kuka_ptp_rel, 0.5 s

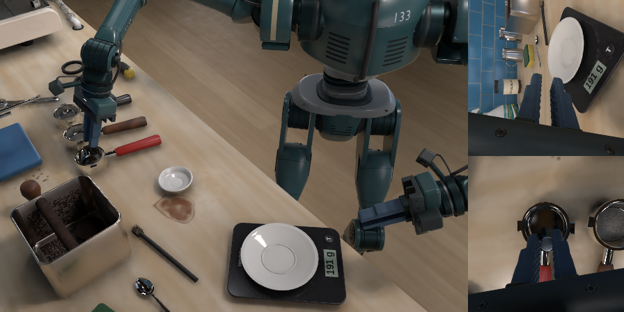R joints 42 109 -54 100 -92 61 40, 348 -620 78, 26 -23 -94, -65 -76 1, 15. L joints 60 30 -54 87 -75 51 -134, 550 -11 138, 18 -91 -37, -7 36 -93, 12. Torso joints 410. Camera 1045 -171 750, -71 -11 -70, -14 99 -1

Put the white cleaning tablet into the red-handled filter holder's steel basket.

R: PTP_REL {A1 -1.92, A2 -3.52, A3 -2.13, A4 -2.94, A5 -2.42, A6 -3.66, A7 0.51}
R: GRIP(11.8)
